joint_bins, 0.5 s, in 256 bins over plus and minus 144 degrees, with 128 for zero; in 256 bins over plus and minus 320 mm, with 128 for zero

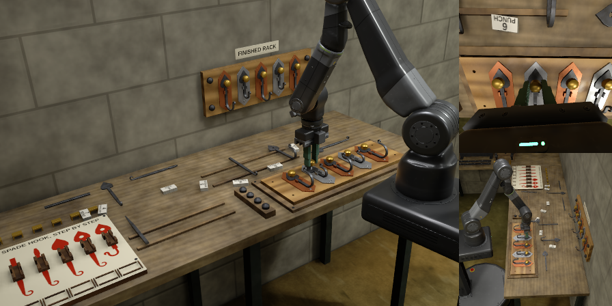R joints -11 44 110 0 26 -166, 443 8 858, 0 0 -100, -6 -100 0, 24. Torso joints 501. Base. Camera -457 1108 1572, 69 -58 -43, -66 -75 -5

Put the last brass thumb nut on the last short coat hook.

128 129 128 128 127 128 37 128 128 128 128
